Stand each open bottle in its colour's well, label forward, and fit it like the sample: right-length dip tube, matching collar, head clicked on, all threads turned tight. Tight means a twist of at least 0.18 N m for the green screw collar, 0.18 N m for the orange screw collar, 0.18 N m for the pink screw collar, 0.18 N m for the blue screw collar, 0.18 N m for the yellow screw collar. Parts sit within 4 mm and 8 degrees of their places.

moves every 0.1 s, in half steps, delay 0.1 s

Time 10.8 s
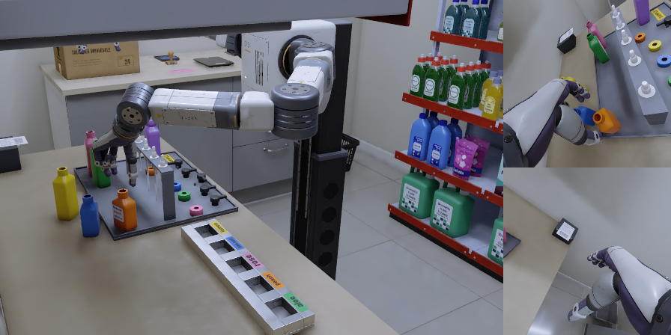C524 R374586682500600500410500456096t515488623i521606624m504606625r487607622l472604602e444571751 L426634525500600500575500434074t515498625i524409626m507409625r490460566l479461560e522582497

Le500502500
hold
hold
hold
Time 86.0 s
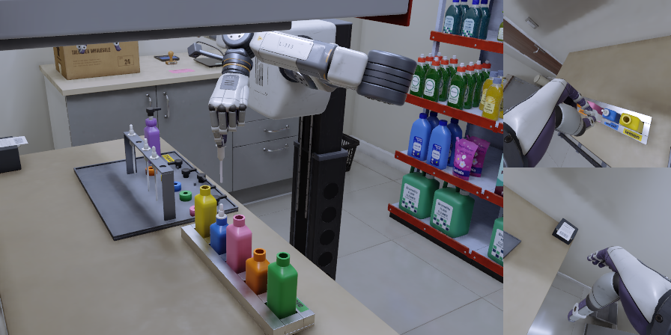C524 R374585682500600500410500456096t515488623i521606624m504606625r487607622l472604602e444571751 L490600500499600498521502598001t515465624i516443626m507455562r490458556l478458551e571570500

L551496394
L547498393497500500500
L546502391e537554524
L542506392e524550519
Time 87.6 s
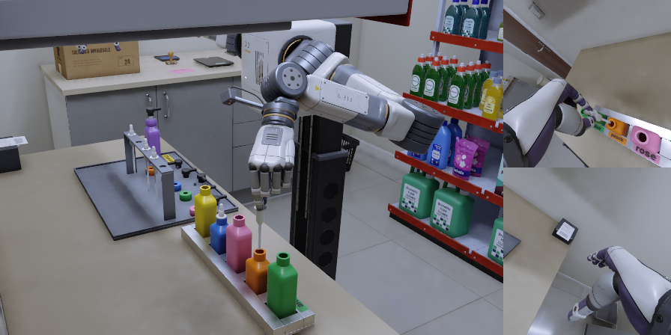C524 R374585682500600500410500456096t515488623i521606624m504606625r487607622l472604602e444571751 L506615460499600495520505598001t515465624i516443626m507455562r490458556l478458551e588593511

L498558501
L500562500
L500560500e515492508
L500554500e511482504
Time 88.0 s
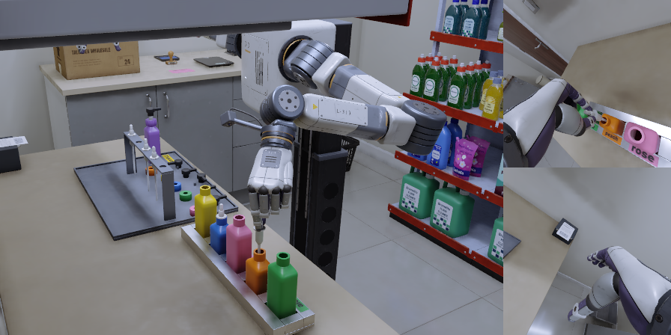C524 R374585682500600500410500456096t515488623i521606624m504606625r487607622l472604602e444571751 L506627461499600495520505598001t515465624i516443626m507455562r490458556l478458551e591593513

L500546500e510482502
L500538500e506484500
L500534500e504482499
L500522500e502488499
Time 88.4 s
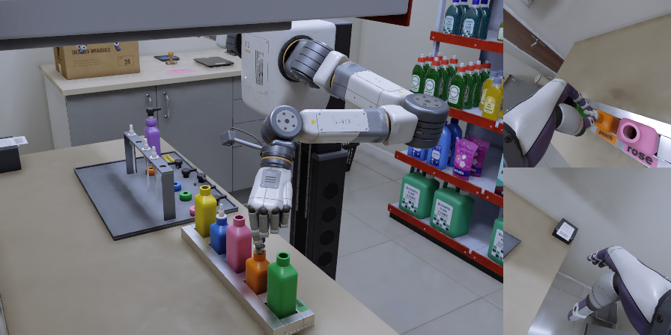C524 R374586682500600500410500456096t515488623i521606624m504606625r487607622l472604602e444571751 L506636461499600495520505598001t515465624i516443626m507455562r490458556l478458551e592589513

Le503496500
Lt502489497i502513495
hold
L500500500t501492498i501510497
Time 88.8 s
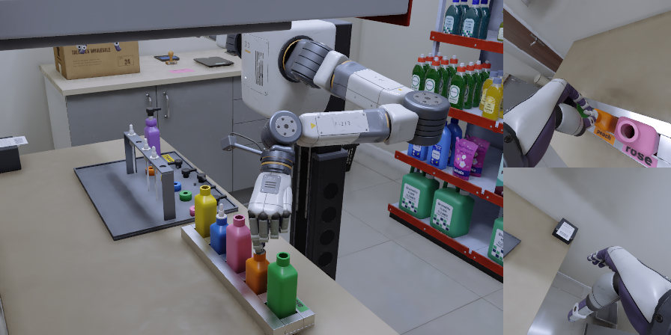C524 R374585682500600500410500456096t515488623i521606624m504606625r487607622l472604602e444572751 L506636461499600495520505598001t515465624i516444625m507455562r490458556l478458551e592589513

L500498500t500497499i500503499
Lt500501500i500498500
L500496500t500503500i500496500
L500490500t500504500i500495500
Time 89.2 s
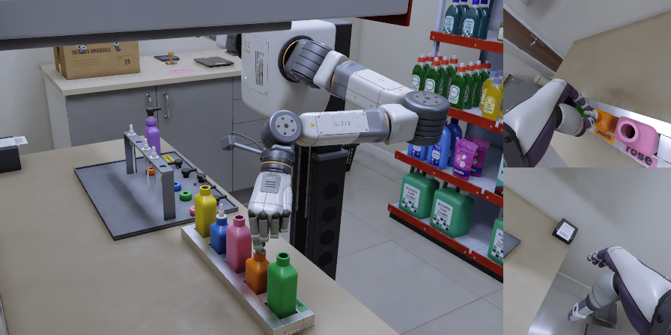C524 R374585682500600500410500456096t515488623i521606624m504606625r487607622l472604602e444572751 L506636461499600495520505598005t515468624i516441626m507455562r490458556l478458551e592589513

L500470500t500511500i499488500m500501505r500500503l500501504
L497450505t500508500i499491500m500501504r500501504l500501503
L481442527m500501507r500500505l501502506
L462448554r500501505l500501503
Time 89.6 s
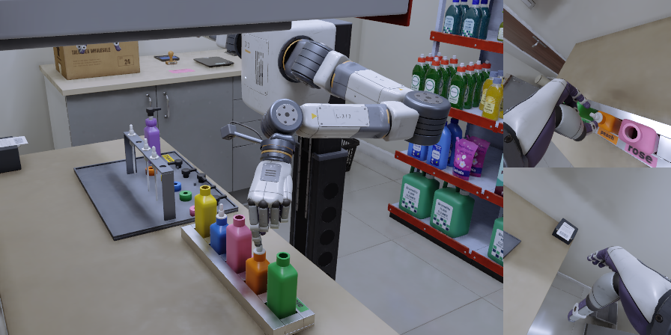C524 R374585682500600500410500456096t515488623i521606624m504606625r487607622l472604602e444572751 L504626464499600495520505598017t515476624i515431626m507457569r490458561l479460556e591588512

L445466574m500499504r500500503l500500503
L437482586502500499500m499499503r500500502l500500502
L436490590r500500502l501501502
L437494589m500500502l501500501
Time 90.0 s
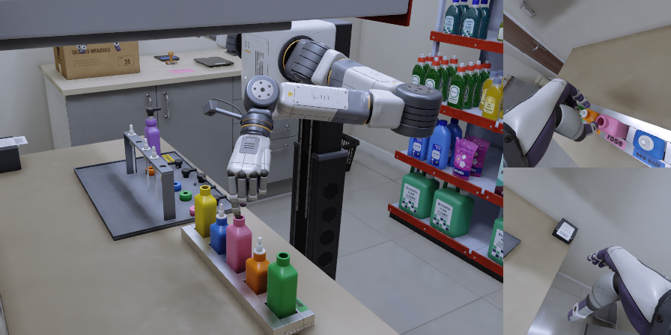C524 R374586682500600500410500456096t515488623i521606624m504606625r487607622l472604602e444572751 L492622482499600495520505598018t515476624i515430626m506456572r490459564l479461559e583581506

L435494593503500500500t500499500r500501501l501500501
L436494590m500500502r500501501l500500501
L436492590e400432470
L434492592503500500500e391430475
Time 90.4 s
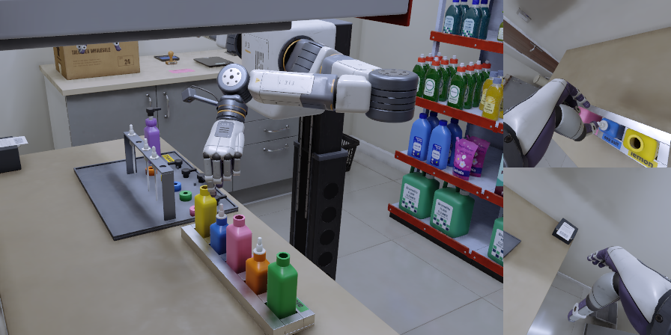C524 R374585682500600500410500456096t515488623i521606624m504606625r487607622l472604602e444572751 L480621498499600496520504598017t515476624i515430626m506456574r490460566l479461560e565569498

L437490589e386434485
L435496593e376440494
L435494593502500499500e371442504
L436492590504500499500e374450517
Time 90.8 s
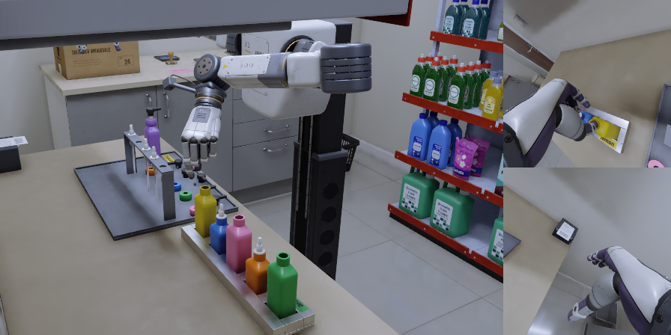C524 R374585682500600500410500456096t515488623i521606624m504606625r487607622l472604602e444571751 L465619520499600497520503598017t515475624i515430626m506456574r490460566l478461560e539556497

L436492590
L436492590
L437492592
L436494590e386480549
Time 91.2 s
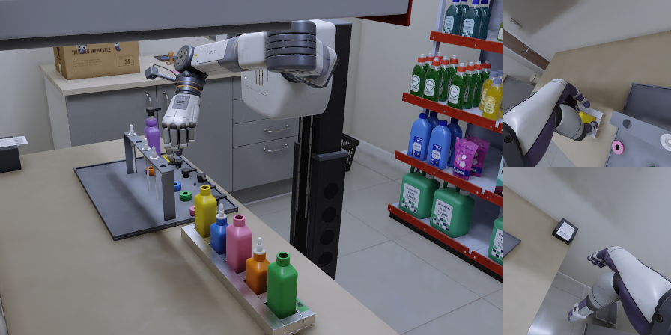C524 R374585682500600500410500456096t515488623i521606624m504606625r487607622l472604602e444572751 L454618536499600498520502598017t515475624i515430626m506456574r490460566l478461560e514549503

L436494590503502500500e394480558
L439496585
L451502572503500500500
L465510551
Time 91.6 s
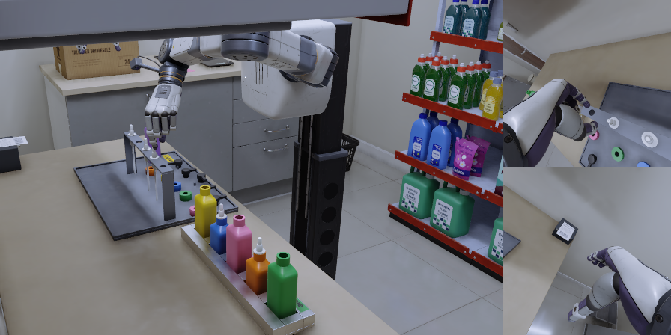C524 R374586682500600500410500456096t515488623i521606624m504606625r487607622l472604602e444571751 L441618553500600499520501598017t515475624i515430626m506456574r490460566l478461560e494547515

L483508526
hold
hold
hold
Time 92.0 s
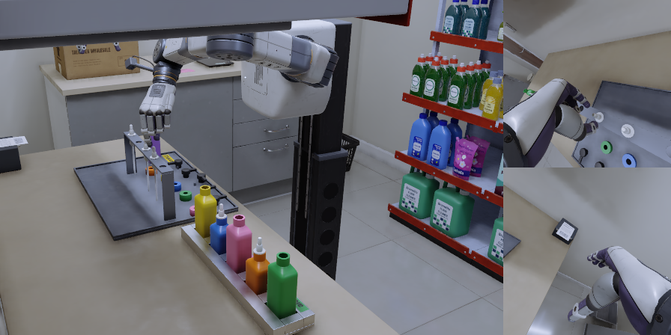C524 R374585682500600500410500456096t515488623i521606624m504606625r487607622l472604602e444571751 L439619557500600499520501598017t515475624i515430626m506456574r490460566l478461560e490548517

L500518497t500495500i500507500
L500536494502502499500
L500546494t500495500i500507500
L500540497t500496500i501507500e491514502
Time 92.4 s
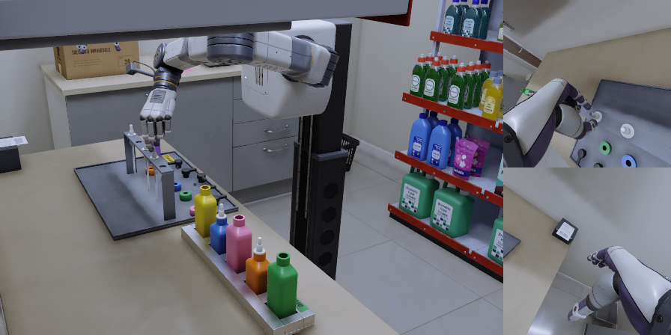C524 R374586682500600500410500456096t515488623i521606624m504606625r487607622l472604602e444571751 L439626556500600500521500598008t515470624i515438626m506456574r490460566l478461560e490551516

L500524500t500496500i501507500e493506504
Lt500496500i501507500
Lt500495500i501507499
Lt500498500i500505499
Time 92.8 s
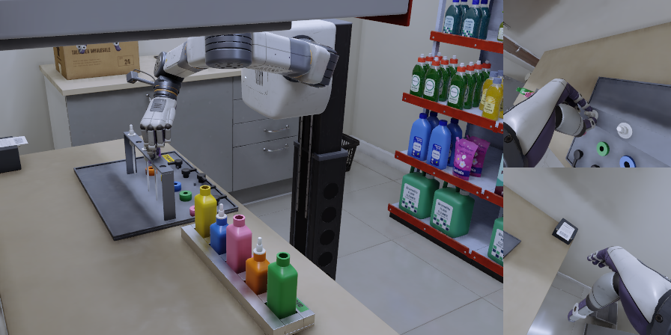C524 R374585682500600500410500456096t515488623i521606624m504606625r487607622l472604602e444571751 L439627556500600500521500598003t515467625i516444626m506456574r490460566l478461560e489552517

Lt500494498i501507497m500501499r500500499l500500499
Lt501489496i502511496m500500497r500500497l501500497
Lt501487495i502512495
Lt501487496i502512496m500500497r500500497l501499497
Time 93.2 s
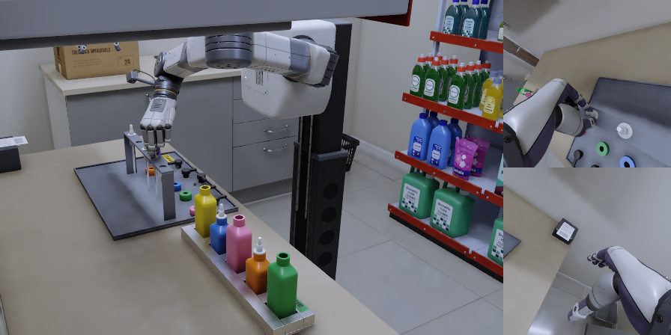C524 R374586682500600500410500456096t515488623i521606624m504606625r487607622l472604602e444571751 L439627556500600500521500598001t515466624i516445626m506456572r490460563l479461557e489552517

Lm500500497r500500497
Lt501488497i502513496m500500497l500500498
Li502513495m500500497r500500497l500500498
L500496500
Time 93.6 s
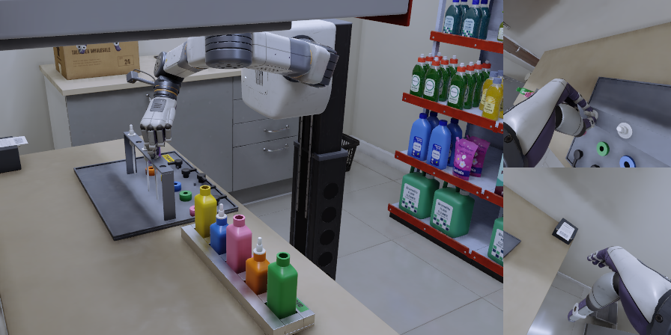C524 R374585682500600500410500456096t515488623i521606624m504606625r487607622l472604602e444571751 L439627556500600500521500598001t515466624i516445626m506456568r490460560l479460555e489552517

L500472500m500500497r500499497l500499498
L500442500
L500418500i502512496m500500497l500499498e523452502
L501410502m500500497r499499499e527430513
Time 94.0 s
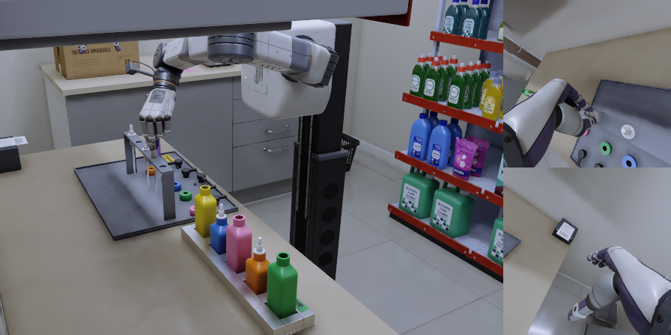C524 R374585682500600500410500456096t515488623i521606624m504606625r487607622l472604602e444571751 L439617556500600500521500598001t515467624i516445626m506456565r490459557l478459552e492547517

L501406502e531424518
L502408499e537420521
L511416485m500499499r500499499l500499499e546436508
L526432469e556462488
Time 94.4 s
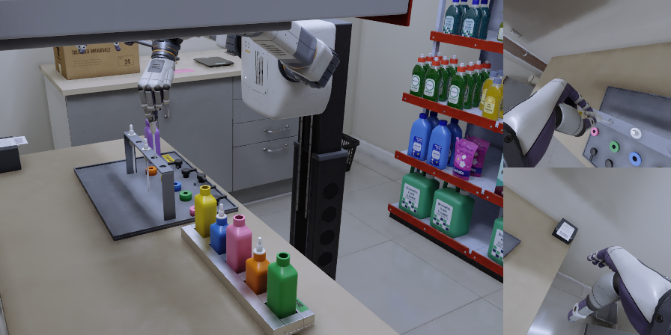C524 R374585682500600500410500456096t515488623i521606624m504606625r487607622l472604602e444571751 L440599555500600500521500598001t515466624i516445626m506455563r490458557l478459551e499531520

L548458442498500501500e574494463
L564482421e592512447
L573496410497500500500e603524442
L574496412e609530448
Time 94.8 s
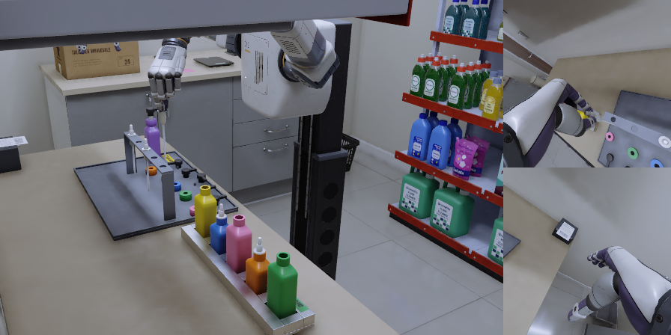C524 R374585682500600500410500456096t515488623i521606624m504606625r487607622l472604602e444571751 L454593538499600499521501598002t515466624i516445626m506455562r490457556l478458551e518532510

L573496413497500500500e612540453
L573496413e615548458
L573498413497498500500
L568500417
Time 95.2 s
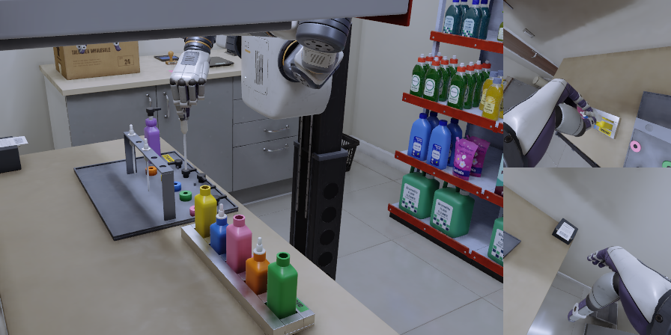C524 R374585682500600500410500456096t515488623i521606624m504606625r487607622l472604602e444571751 L467592523499600498521502598002t515466624i516445626m506455562r490457556l478458551e541542501

L557506432497500500500
L540510452
L520510474497500500500
hold
